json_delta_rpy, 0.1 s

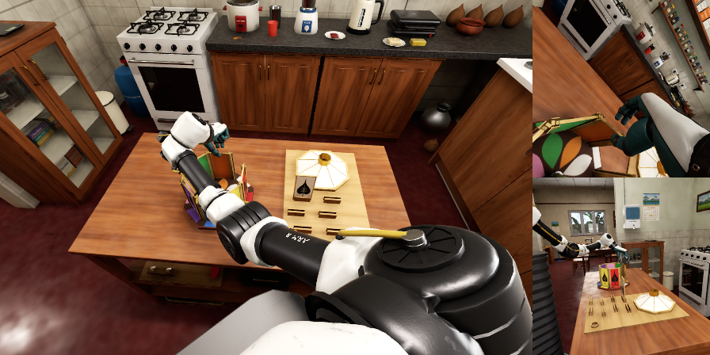R 641 -259 973, -6 -22 -97, 81 -57 8, 25, tips 15 27 124, 24 67 125, 6 67 125, -10 40 61, -22 40 55. Base. Head -35 50. Camera 56 -47 1542, 52 -37 -77, -58 -82 0

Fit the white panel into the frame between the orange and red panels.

{"arm": {"position": {"x": -8.5, "y": -7.3, "z": 8.1}, "rotation": {"roll": -0.8, "pitch": 0.9, "yaw": -0.2}, "grip": 0.24, "little": {"little_x": 0.0, "little_y": 0.1, "little_z": 1.4}}}
